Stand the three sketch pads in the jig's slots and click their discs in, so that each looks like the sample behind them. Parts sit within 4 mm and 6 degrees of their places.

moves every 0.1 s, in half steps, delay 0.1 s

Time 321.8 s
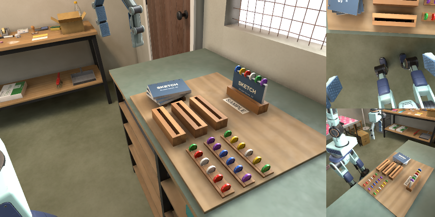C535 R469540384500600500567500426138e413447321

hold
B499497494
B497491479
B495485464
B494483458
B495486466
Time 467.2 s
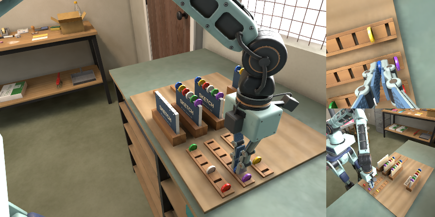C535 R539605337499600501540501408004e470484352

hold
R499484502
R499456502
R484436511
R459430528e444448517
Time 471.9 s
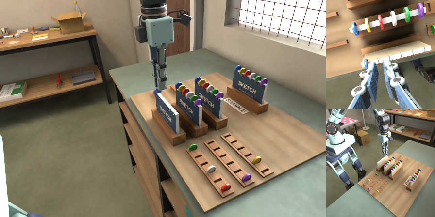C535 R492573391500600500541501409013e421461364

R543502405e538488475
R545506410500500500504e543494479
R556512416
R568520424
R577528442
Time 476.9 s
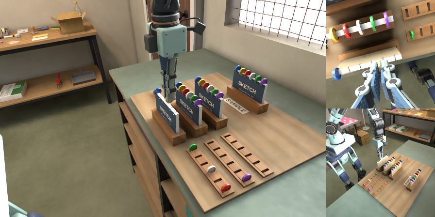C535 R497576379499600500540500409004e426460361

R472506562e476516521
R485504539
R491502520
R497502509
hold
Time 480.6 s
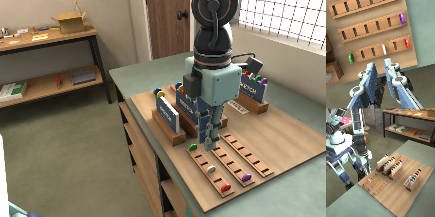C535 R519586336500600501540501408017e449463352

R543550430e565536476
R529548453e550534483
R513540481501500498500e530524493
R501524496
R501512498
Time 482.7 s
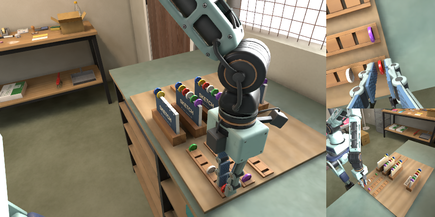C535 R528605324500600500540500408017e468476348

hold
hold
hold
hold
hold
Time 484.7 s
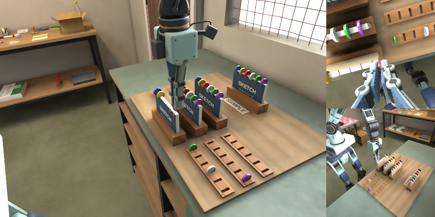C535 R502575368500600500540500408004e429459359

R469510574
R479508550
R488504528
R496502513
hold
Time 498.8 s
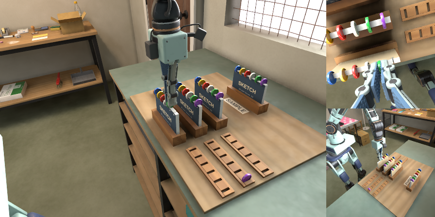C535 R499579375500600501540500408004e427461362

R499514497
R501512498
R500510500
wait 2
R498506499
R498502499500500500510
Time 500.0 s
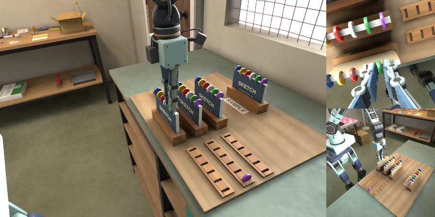C535 R499581375500600501540501408013e428462362

R503454492
R515462461e501480479
R533482429500500500504e522486478
R546504414e543496479
R552518416e556508485
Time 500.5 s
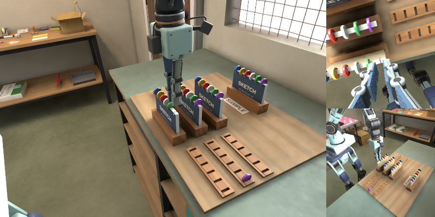C535 R503574367501600501540500408013e428458358

R561528426e564520492
R569534433e571530495
R570540437e574536493
R570540442e573540489
R570540442e575542485
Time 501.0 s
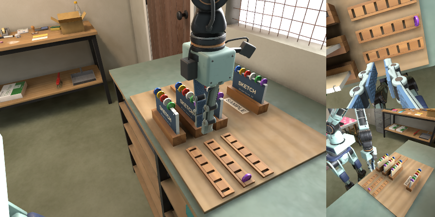C535 R520581347500600501540501408017e447464355

R570540442e572544480
R568544443e571548478
R561546451e563548477
R541544467e546538484
R517538487e525526494
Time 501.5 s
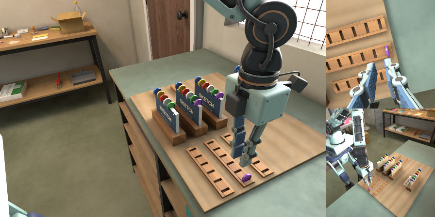C535 R538593332500600501540501408017e467477349

R503524497e511514499
R503510499
hold
hold
R499500502
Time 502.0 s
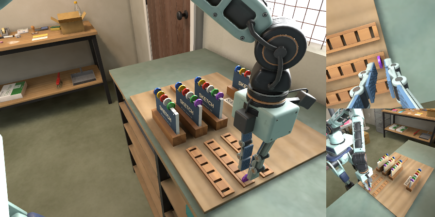C535 R541599330501600501540501408017e470481348

hold
R500504500
R502520501
R503536503501498503500
R501532503
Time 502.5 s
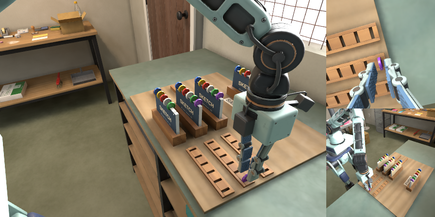C535 R541602330500600501540501408017e471482349

R501516498500500500500
hold
hold
R500502500500500500483
hold
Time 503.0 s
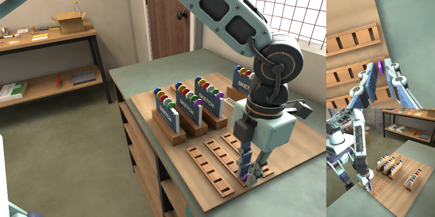C535 R542605330500600501540501409017e473484348

R500500500
hold
hold
hold
R500496500
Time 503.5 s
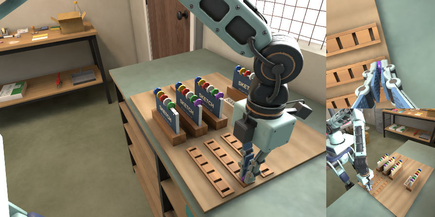C535 R542605330500600501540501409004e473485348

R499472502
R494446504
R471434522e457454515
R448434541e436446527
R435442556e427446528
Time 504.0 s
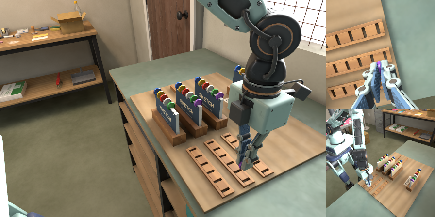C535 R537594333500600502540501409004e468478349

R429450560e422450524
R427456560e421454520
R425458559e423458516
R426458562499500502500
R428462564
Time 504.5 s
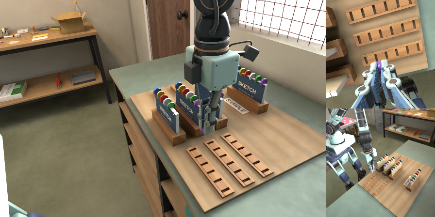C535 R520582348501600501540501409004e447464355

R431474572
R441488573
R460502562e461502521
R476510545500500500500
R489510526
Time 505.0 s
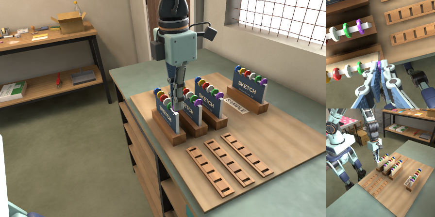C535 R502577367500600500540500409004e430459358

R496504511
hold
hold
R500500500
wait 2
R501506503
R501512503
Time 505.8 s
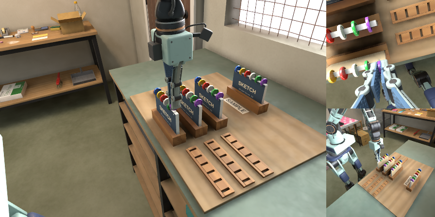C535 R501577369500600501540500408004e429459360

R501516503
R500516500
R500514500
R500514500
hold
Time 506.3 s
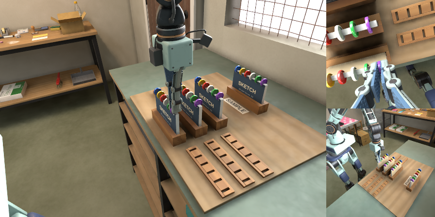C535 R501581370500600500540500408004e430461361

hold
R498504499
R498500499499500502510
R498500499499500502507
R500500500
hold
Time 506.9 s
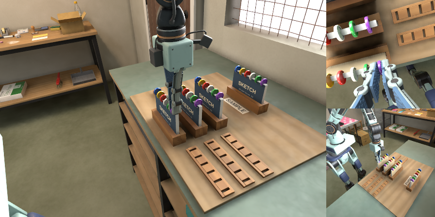C535 R501581369500600500540500408007e430461361

R499496502
R499476502
R499452502501500498540
R494430506501500498540
R487418513500500500540e462470475
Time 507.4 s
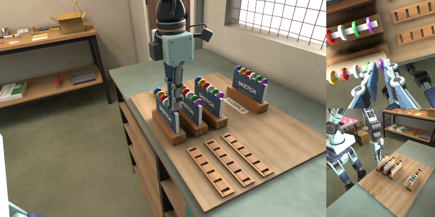C535 R501578370500600500540500408013e428459359

R483414520500500500540e460472476
R480420523500500500540e463474477
R481440519499500502540e474482483
R487462513499500502540
R496480507500500500540
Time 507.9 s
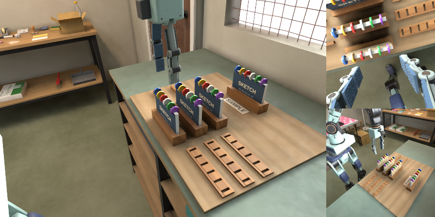C535 R497555374501600501540501408080e419451352

R499490504
hold
R500500500
hold
hold
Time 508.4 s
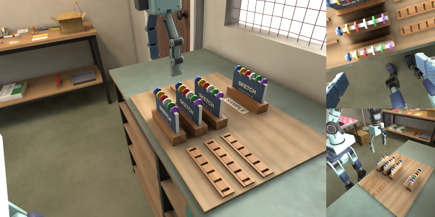C535 R496552375501600501540501408120e418450351

hold
hold
hold
hold
hold
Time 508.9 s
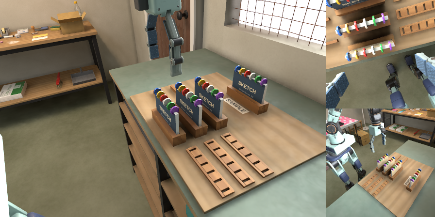C535 R496552375501600501540501408120e418450351

done
